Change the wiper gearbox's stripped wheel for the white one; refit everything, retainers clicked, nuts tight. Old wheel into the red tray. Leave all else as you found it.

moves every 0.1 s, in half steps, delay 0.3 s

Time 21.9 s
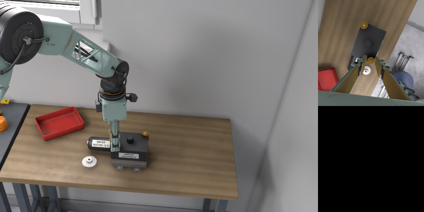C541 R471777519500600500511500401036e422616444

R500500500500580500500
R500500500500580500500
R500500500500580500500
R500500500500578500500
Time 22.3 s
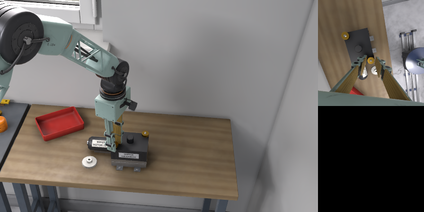C541 R471777519500600500453500412036e422616444

R500500500500578500500
R500500500500580500500
R500500500500580500500
R500500500500578500500
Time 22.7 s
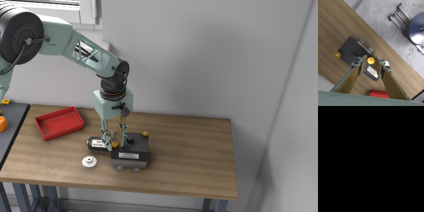C541 R471777519500600500411500455036e423616444

R500500500500570500464
R500500500500540500500
hold
hold
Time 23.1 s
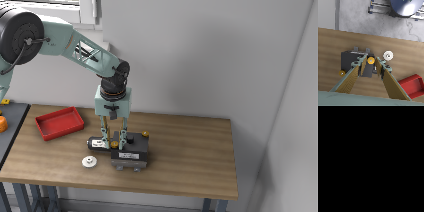C541 R471777519500600500401500514036e423616444

R500500500500500500500
hold
hold
hold
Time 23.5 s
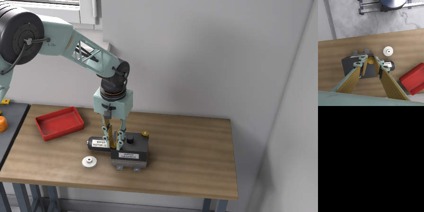C541 R471777519500600500405500532026e423616444

hold
R500500500500466500500
R500500500500432500500
R500500500500422500500
R500500500500420500500
R500500500500420500500
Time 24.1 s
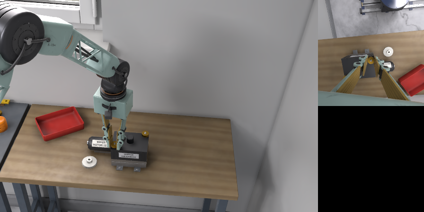C541 R471777519500600500402500522026e423616444

R500500500500420500500
R500500500500422500500
R500500500500422500500
R500500500500420500500
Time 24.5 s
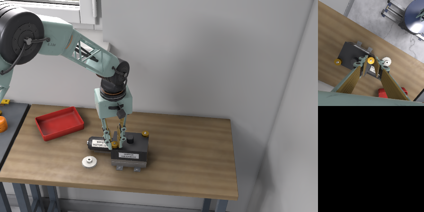C541 R471777519500600500408500462026e423616444

R500500500500420500500
R500500500500420500500
R500500500500420500500
R500500500500422500500
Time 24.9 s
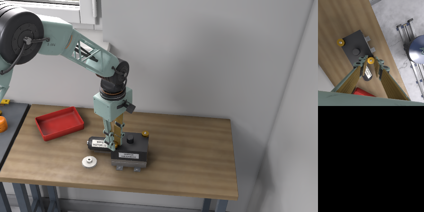C541 R471777519500600500446500416026e422616444

R500500500500422500500
R500500500500420500500
R500500500500420500500
R500500500500420500500
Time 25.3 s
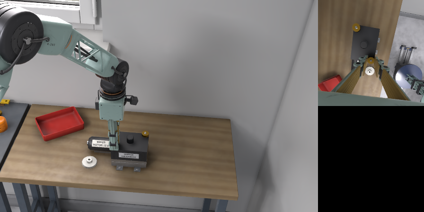C541 R471777519500600500504500400026e422616444

R500500500500420500500
R500500500500422500500
R500500500500422500500
R500500500500420500500
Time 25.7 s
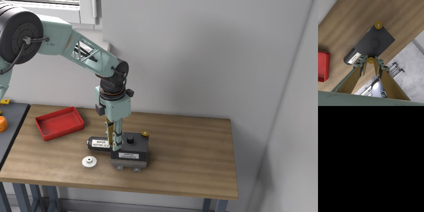C541 R471777519501600500554500416026e422615443

R500500500500420500500
R500500500498420501500
R500500500498420501500
R500500500500422500500
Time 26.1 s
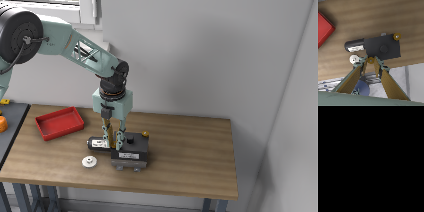C541 R471777519500600500595500469026e422615443

R500500500500422500500
R500500500500420500500
R500500500500420500500
R500500500500420500500
